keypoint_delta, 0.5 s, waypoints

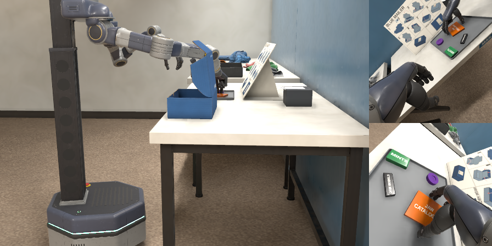R 155 291 2043, 0 100 0, 43 0 90, 89, tips 15 -5 125, 23 99 126, 6 98 126, -10 40 66, -21 39 59. L -71 181 2351, 0 100 -1, -96 0 30, 41, tips 15 -19 124, 21 -75 126, 4 -75 125, -13 -76 122, -27 -77 109. Base. Camera 1090, 0 21 98, 100 1 0

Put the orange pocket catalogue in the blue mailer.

R500501500513500529486501471t500513500i500491500m500491500r500500499l500500500 L500500500496500502505500499t500500500i500500500m500500500l500500500 B500500500
